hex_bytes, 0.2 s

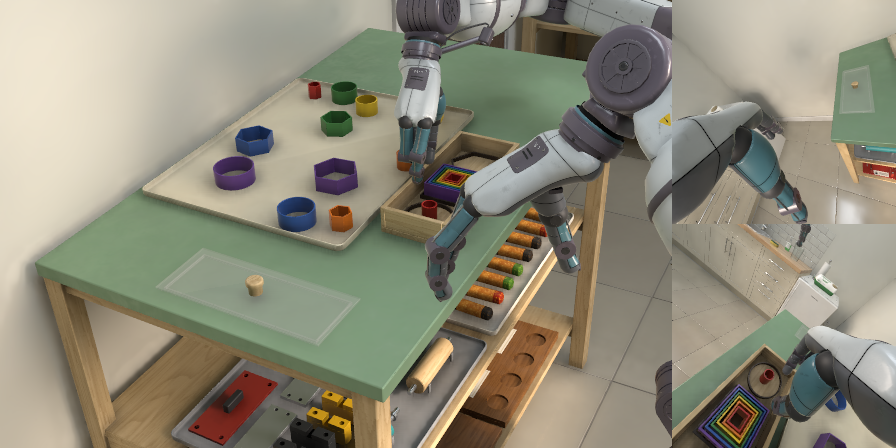R 98 744 1317, 0 100 -1, -36 -1 -93, 27, tips 21 26 153, 22 91 155, 8 56 90. L 147 586 798, 0 100 0, 99 0 13, 119, tips 22 14 152, 30 -130 154, 6 -130 154. Base. Camera 843, -3 54 84, 100 6 0

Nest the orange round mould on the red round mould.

6E25E686C8137EC7B7BE28008008008008008007FA80680E800800800800800800000800800800800800800800800800800800800
